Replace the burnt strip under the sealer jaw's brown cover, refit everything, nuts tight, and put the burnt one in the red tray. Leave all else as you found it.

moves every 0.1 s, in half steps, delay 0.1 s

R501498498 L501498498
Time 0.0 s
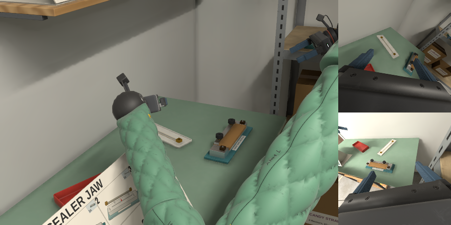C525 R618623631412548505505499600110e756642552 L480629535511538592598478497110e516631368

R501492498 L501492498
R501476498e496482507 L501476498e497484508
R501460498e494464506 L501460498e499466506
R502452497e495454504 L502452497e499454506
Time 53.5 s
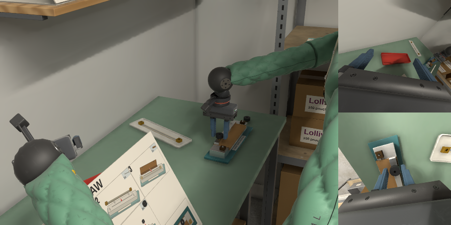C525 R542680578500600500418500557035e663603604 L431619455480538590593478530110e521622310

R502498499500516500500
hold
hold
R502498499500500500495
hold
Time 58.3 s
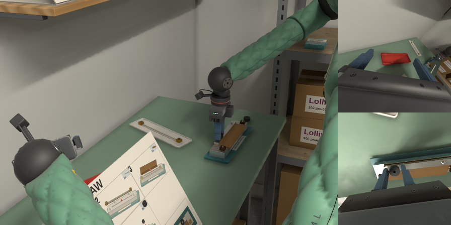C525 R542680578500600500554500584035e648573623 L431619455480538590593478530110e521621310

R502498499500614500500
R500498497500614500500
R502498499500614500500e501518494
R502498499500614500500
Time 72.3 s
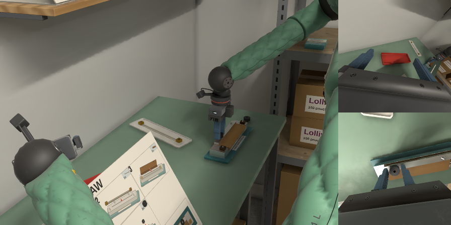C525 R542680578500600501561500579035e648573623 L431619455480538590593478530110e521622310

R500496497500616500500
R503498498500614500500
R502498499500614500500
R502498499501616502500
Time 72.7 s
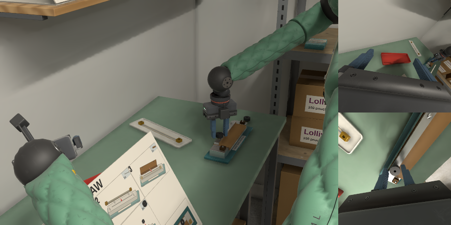C525 R542680578500600500600500509035e651577621 L431619455480538590593478530110e521621310

R502498499501620502500
R502498499500620500500e503520490
R502498499500622500500
R502498499500620500500
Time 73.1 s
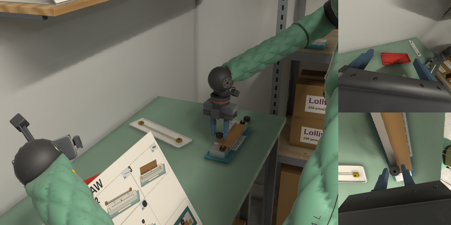C525 R542680578500600500572500431035e653581619 L431619455480538590593478530110e521621310

R503500498498622501500
R502496499501620502500
R502496499500620500500
R500498497500622500500e504528486
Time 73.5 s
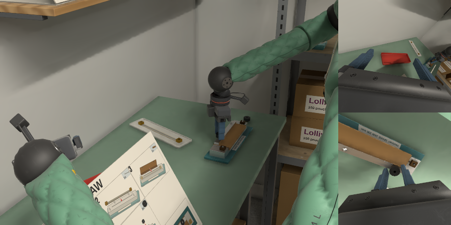C525 R542680578500600501494501400035e656586616 L431619455480538590593478530110e521621310

R502498499500620500500
R500498497500620500500
R500498497501618502500
R502498499501620502500
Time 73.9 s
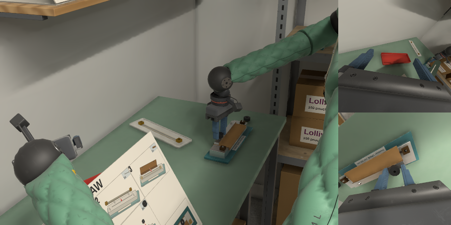C525 R542680578500600500420500440035e658592612 L431619455480538590593478530110e521621310

R502498499500622500500
R502498499500620500500e507538477
R502498499500620500500
R502498499501600502500
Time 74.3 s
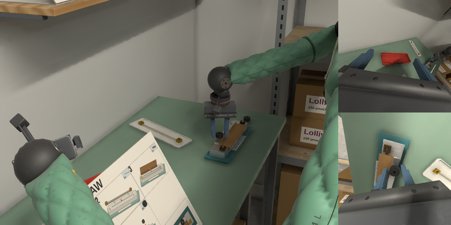C525 R542680578500600500402500522035e662599608 L431619455480538590593478530110e521621310

R502498499501572502488
R502498499500540500500
R502498499500516500500
hold
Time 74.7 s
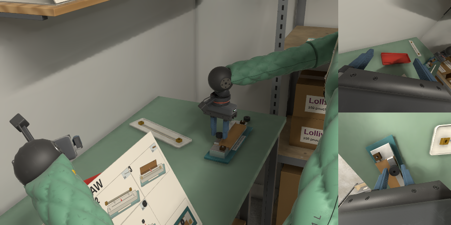C525 R542680578500600500422500563035e663603605 L431619455480538590593478530110e521621310

hold
R502496499
hold
R502496499500500500495
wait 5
R502494499
hold
hold
R502494499500466500500
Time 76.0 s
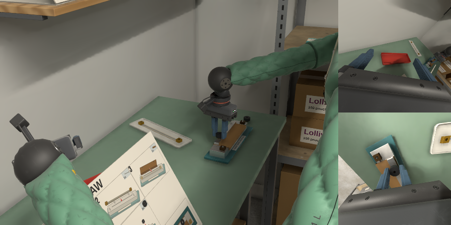C525 R542680578500600500422500563027e663602605 L431619455480538590593478530110e521621310

R502494499500430500500e482476522
R502494499500402500500
R502494499500388500500
R502494499500382500500
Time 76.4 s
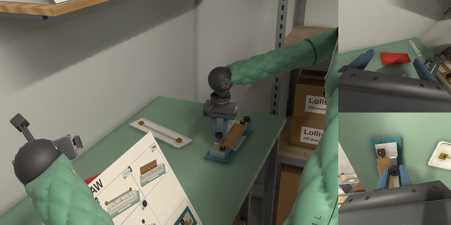C525 R542680578500600500401500515027e661596610 L431619455480538590593478530110e521622310

R502494499500382500500
R502494499500380500500e476470521
R502494499501378502500
R500494500501382502500
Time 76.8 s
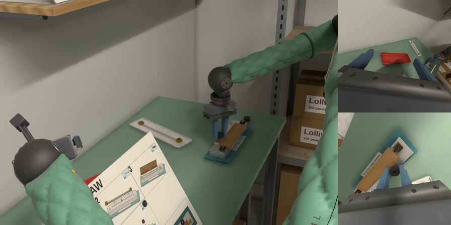C525 R542680578500600500425500434027e658589614 L431619455480538590593478530110e521621310

R502494499502380499500
R502494499502378499500
R500494500500380500500
R502494499500380500500
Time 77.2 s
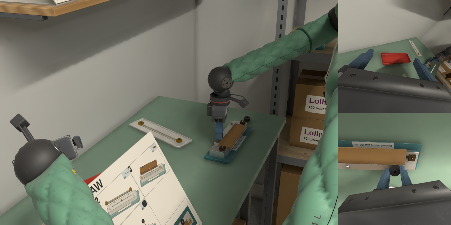C525 R542680578500600500500500400027e655584617 L431619455480538590593478530110e521621310

R502494499501378502500e477478513
R502494499501380502500
R502494499502382499500
R502494499503382500500
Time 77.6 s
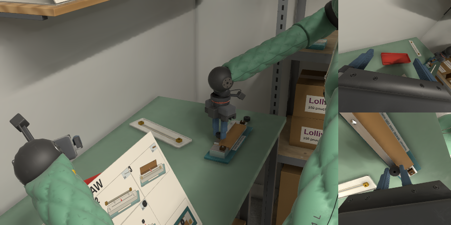C525 R542680578500600500576500435027e652580620 L431619455480538590593478530110e521621310

R502494499501382502500
R502494499500386500500
R502494499500384500500
R502494499500386500500
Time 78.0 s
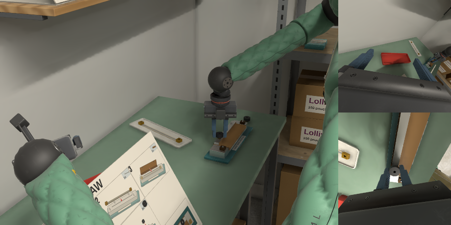C525 R542680578500600500599500513027e650576621 L431619455480538590593478530110e521621310

R502492499500384500500e479482509
R502492499501386502500
R500494497501386502500
R500496497502402499500
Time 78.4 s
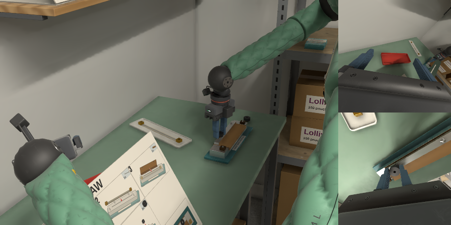C525 R542679578499600500558500582027e648572623 L431619455480538590593478530110e521621310

R502496499502428499500
R502496499500458500500
hold
hold
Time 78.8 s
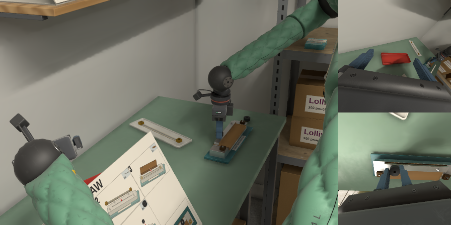C525 R542679578500600500515500599027e647571624 L431619455480538590593478530110e521621310

R502494499
R502484499
R504472499500504500500
R526468500500522500500
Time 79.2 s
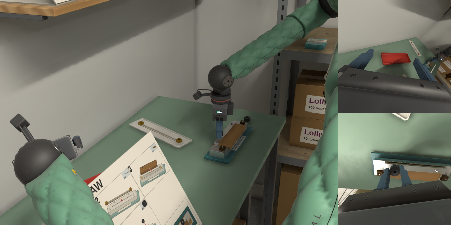C525 R542677578500600500516500599027e648570624 L431619455480538590593478530110e521621310

R550472502500542500500
R568480502500556500500
R575488505500562500500
R575498505500562500500
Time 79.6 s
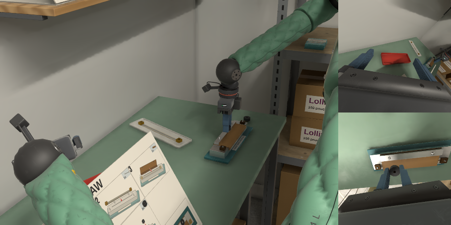C525 R552673579500600500545500589027e659563624 L431619455480538590593478530110e521621310

R574506503500564500500
R574526503500564500500
R571546503500560500500
R551566500500542500500
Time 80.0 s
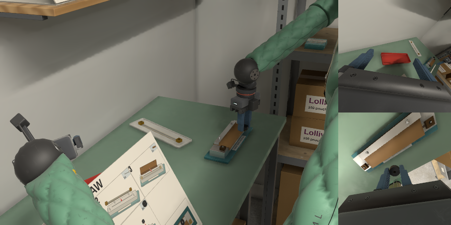C525 R567677580500600500580500560027e669559623 L431619455480538590593478530110e521621310

R531576501500526500500
R514568499e479534496
R504546499
R499522498
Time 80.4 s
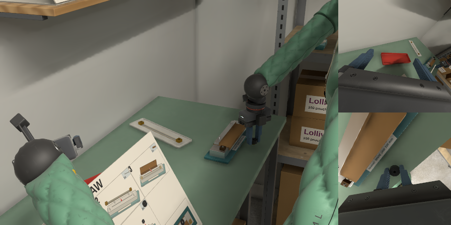C525 R573691581500600500589500546027e667564622 L431619455480538590593478530110e521621310

R503506498500500500514
R502496496
hold
hold
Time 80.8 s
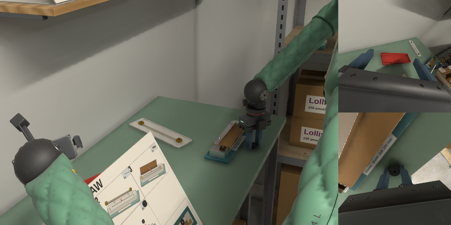C525 R573693580500600500589500546041e667565622 L431619455480538590593478530110e521621310

hold
hold
hold
R502476499
R500452500503502500489
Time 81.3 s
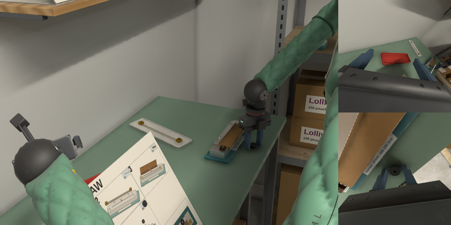C525 R573693580500600500589500546041e667564622 L431619455480538590593478530110e521621310

R491424505508512497500
R481412508515524493500
R468426518524538491500
R460452524531548491500
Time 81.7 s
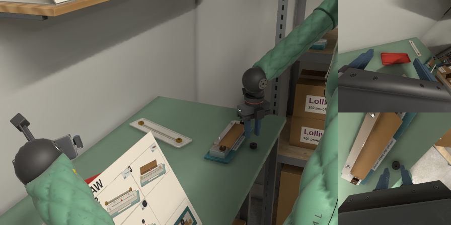C525 R570678582503600507594495535030e667560623 L431618455480538590593478530110e521621310

R454474526535552493500
R456486525536552494500
R456490525539550498500
R457494523541548501500
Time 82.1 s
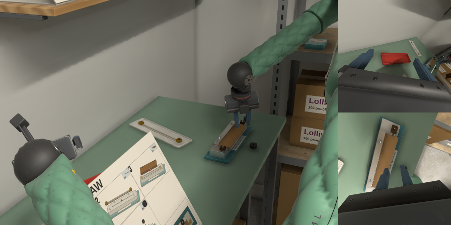C525 R561673588514595528599486496030e656571622 L431619455480538590593478530110e521621310

R457496523542548502500
R459498522542546505500
R467500516533536507500e439546487
R476502511525524506500
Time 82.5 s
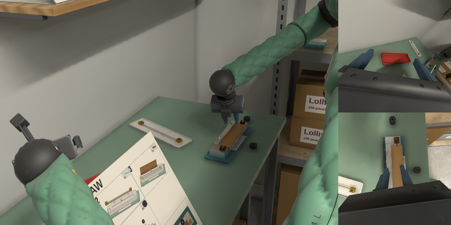C525 R552673593525585547592495461030e643582620 L431619455480538590593478530110e521621310

R488500507515512503500
hold
hold
hold
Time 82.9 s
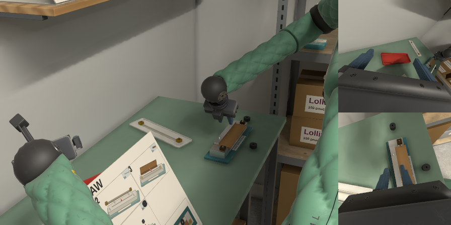C525 R550673594527581553589501454030e641584619 L431619455480538590593478530110e521621310

hold
hold
R502500499
R502500499
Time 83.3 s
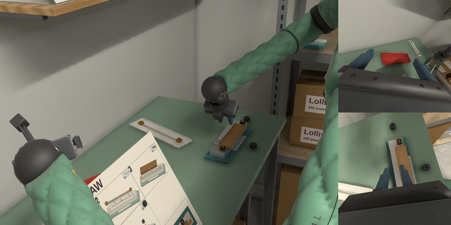C525 R550673594527581553589501454030e640584619 L431619455480538590593478530110e521621310

R502500499
hold
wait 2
R503518500
R503538500
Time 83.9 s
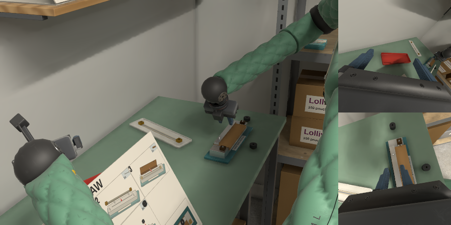C525 R550674594527581553589501454030e640585619 L431619455480538590593478530110e521621310

R504542499499500498500
R502530499
R502516499
R500504497
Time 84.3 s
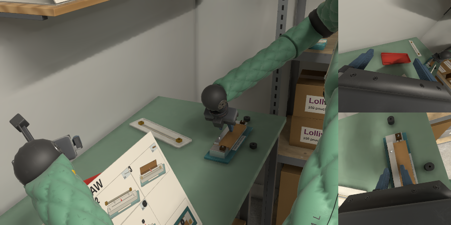C525 R550682595528581552589499454030e639588617 L431619455480538590593478530110e521621310

hold
R502498499500500500480
hold
hold
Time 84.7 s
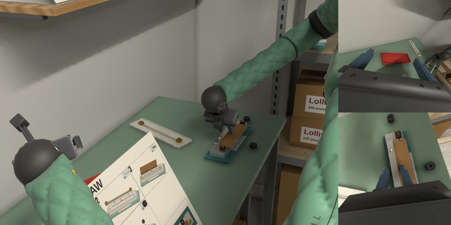C525 R550682595528581552589500454017e639588617 L431619455480538590593478530110e521621310

hold
hold
R502498499501500502492
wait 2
R502476499
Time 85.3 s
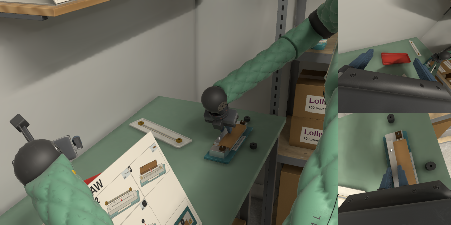C525 R550682595527581553589500454017e639588617 L431619455480538590593478530110e521621310

R500456503
R491448527
R483454556
R475468581
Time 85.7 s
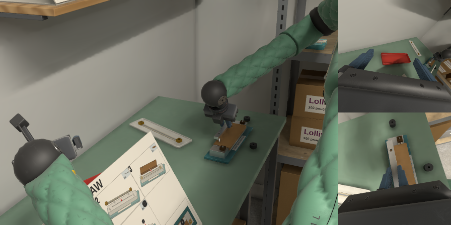C525 R549675598527581553589500454017e641583619 L431619455480538590593478530110e521621310

R472486588
R470502592
R472514591
R477536574500500500500
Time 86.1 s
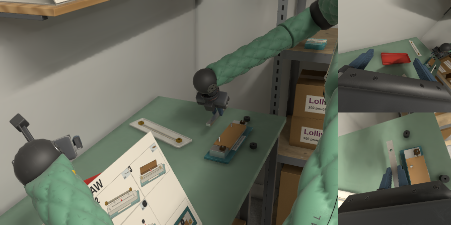C525 R543673617527581552589500454017e640580621 L431619455480538590593478530110e521621310

R480556562
R487566535e467528488
R495566517e470528488
R500552503
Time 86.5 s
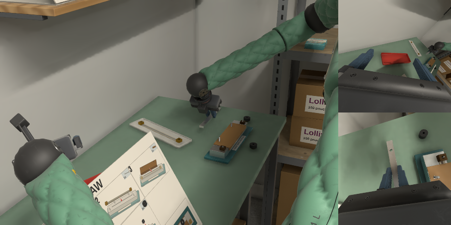C525 R539686628528581552589499453017e635585619 L431619455480538590593478530110e521621310

R502536499
R502516499
R502504496500500500513
hold
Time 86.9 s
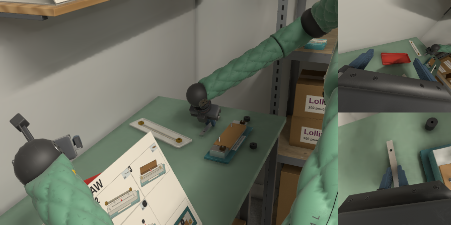C525 R539692629527581552589500454017e634587618 L431619455480538590593478530110e521621310

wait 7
R502496499
hold
hold
R502474499500500500540
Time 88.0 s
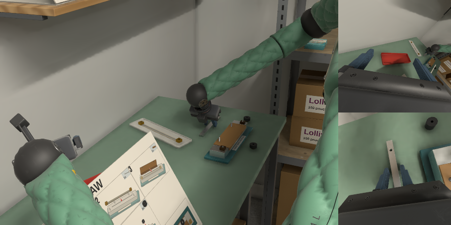C525 R539692628528581552589500454030e634587618 L431619455480538590593478530110e521622310

R502450496500500500540
R507426487500500500540
R513414472500500500537
R523420449
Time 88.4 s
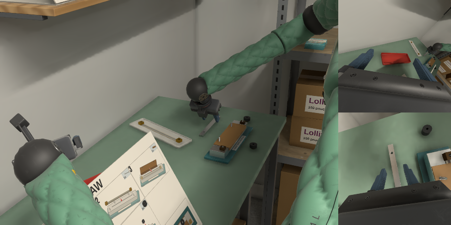C525 R540682627528581552589500454068e638582620 L431619455480538590593478530110e521621310

R533442426
R541468407500500500500
R543484400
R543498403
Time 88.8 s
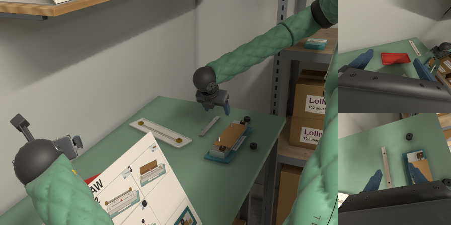C525 R546672611527581552589500454073e643580621 L431619455480538590593478530110e521622310

R540504405
R531506430e492516493
R523508449
R511504476
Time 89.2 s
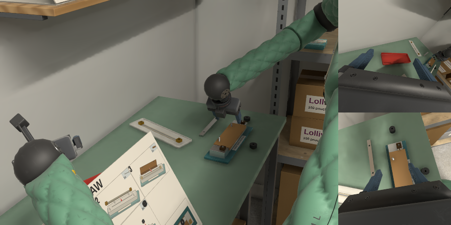C525 R554673594527581552589500454073e643583619 L431619455480538590593478530110e521621310

hold
R502498499
hold
R502500499
R502510499
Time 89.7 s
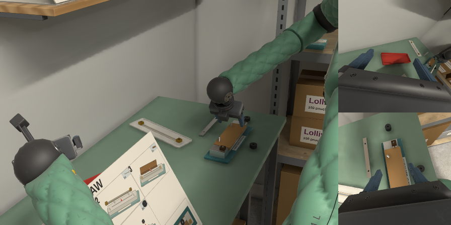C525 R554674592527581552589500454073e643583619 L431619455480538590593478530110e521621310

R500524497
R500538497
R500542497
R503536498
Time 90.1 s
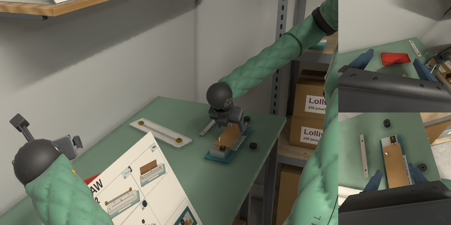C525 R554681592527581552589500454073e642587617 L431619455480538590593478530110e521621310

R502524499
R502512499
hold
hold
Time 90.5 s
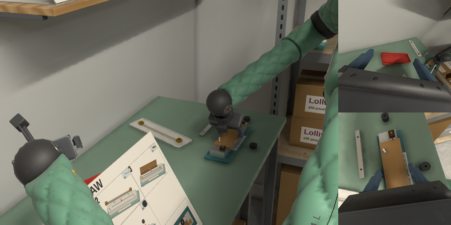C525 R554685592527581552589500454073e641588617 L431619455480538590593478530110e521621310

R502496499498500501481
hold
hold
hold
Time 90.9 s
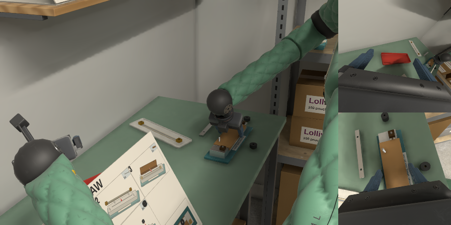C525 R554684592527581552589500454061e642588617 L431619455480538590593478530110e521621310

hold
hold
R503498498500500500493
R503498498500500500504
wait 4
R503488498
R503476498
R503458498
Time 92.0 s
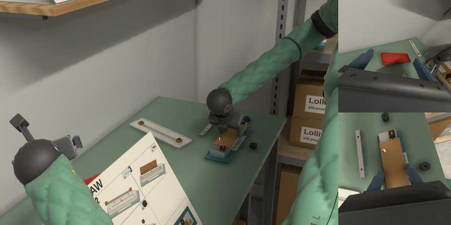C525 R554683592527581551589500454060e642587617 L431619455480538590593478530110e521621310

R498448504
R482452532502500499500
R464462561
R453476580499500498500
